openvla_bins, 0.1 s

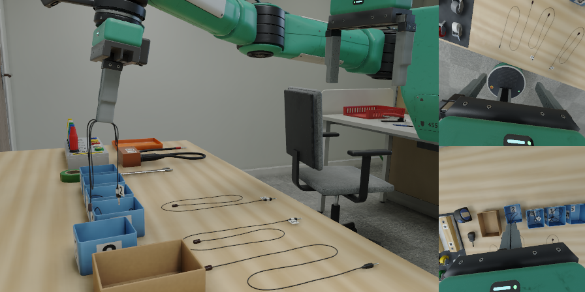R -160 -45 545, -16 98 7, -44 -13 89, 0. L 220 -106 597, -1 98 20, -54 -17 82, 110. Camera 1082, 1 -98 -20

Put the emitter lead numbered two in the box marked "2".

128 137 131 128 128 128 0 128 128 128 128 128 128 255
